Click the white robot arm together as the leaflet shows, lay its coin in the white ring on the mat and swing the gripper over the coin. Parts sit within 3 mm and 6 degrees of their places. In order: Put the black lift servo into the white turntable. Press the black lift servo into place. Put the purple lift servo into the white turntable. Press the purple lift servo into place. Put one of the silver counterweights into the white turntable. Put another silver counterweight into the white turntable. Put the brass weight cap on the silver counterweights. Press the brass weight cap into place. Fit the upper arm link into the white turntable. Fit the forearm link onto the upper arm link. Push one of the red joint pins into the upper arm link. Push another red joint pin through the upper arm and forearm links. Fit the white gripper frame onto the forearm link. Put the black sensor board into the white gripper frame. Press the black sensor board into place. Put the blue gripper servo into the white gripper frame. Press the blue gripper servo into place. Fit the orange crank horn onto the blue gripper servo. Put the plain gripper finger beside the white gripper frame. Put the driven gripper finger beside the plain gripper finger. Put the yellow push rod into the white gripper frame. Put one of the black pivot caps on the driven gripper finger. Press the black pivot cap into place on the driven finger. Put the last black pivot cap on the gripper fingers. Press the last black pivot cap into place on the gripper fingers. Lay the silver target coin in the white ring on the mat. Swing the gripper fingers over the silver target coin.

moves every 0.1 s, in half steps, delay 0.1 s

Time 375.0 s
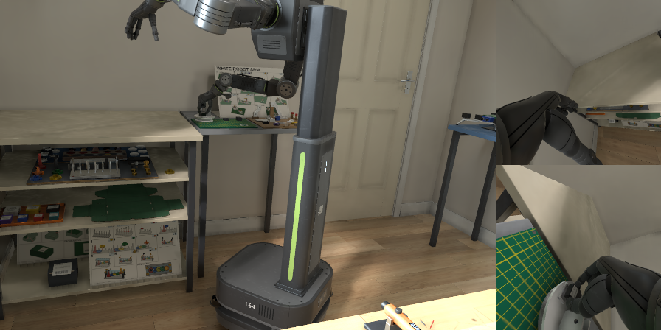C517 R452587752486593535406499465010t513524604i513554605m505538552r491536547l482535542e551546730 L416502609500600500587500450081t513510603i518411604m503410605r489410602l476412586e479483540

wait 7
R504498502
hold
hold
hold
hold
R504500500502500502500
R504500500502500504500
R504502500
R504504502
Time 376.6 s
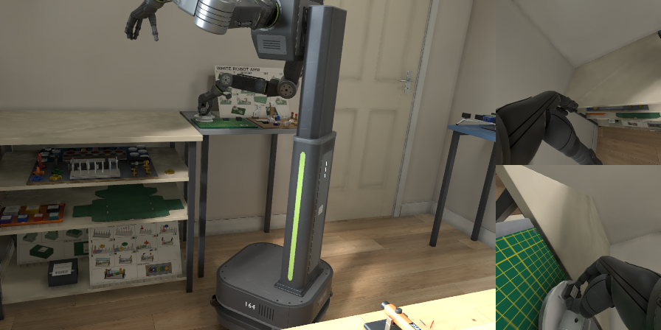C517 R452587752485592535406498465010t513524604i513554605m505538552r491536547l482535542e552546729 L416502609500600500587500450081t513510603i518411604m503410605r489410602l476412586e479483540

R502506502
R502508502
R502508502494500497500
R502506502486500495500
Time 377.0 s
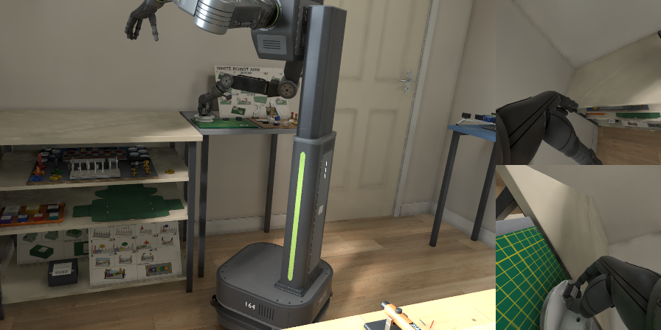C517 R452588752484592536406498465010t513524604i513554605m505538552r491536547l482535542e552546729 L416502609500600500587500450081t513510603i518411604m503410605r489410602l476412586e479483540

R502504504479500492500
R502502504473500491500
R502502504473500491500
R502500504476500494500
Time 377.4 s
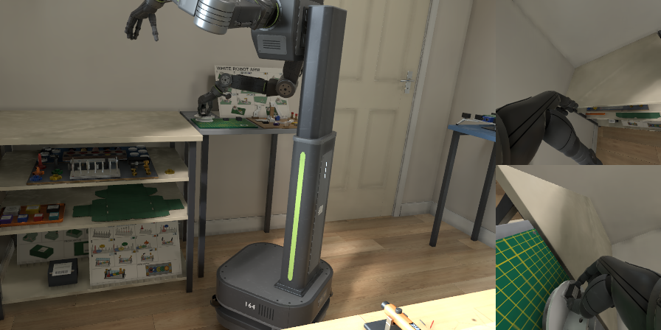C517 R452588752488595527406498465009t512524604i513554605m505538552r491536547l482535542e550545731 L416502609500600500587500450081t513510603i518411604m503410605r489410602l476412586e479483540

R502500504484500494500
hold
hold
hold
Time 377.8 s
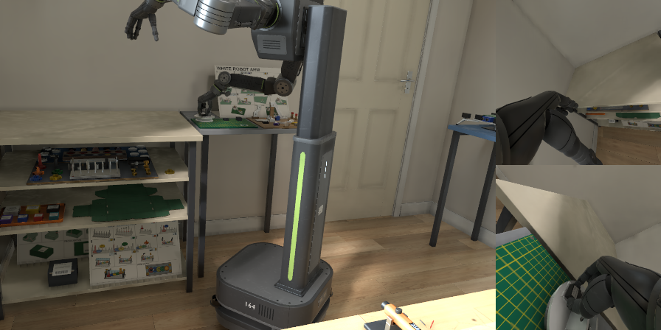C517 R452588752491598517406497466009t512524604i513554605m505538552r491536547l482535542e548544733 L416502609500600500587500450081t513510603i518411604m503410605r489410602l476412586e479483540

hold
Rt501506499i501493498
Rt499500500i500499500
Rt500499500i500501500
Rt500498500i500501500
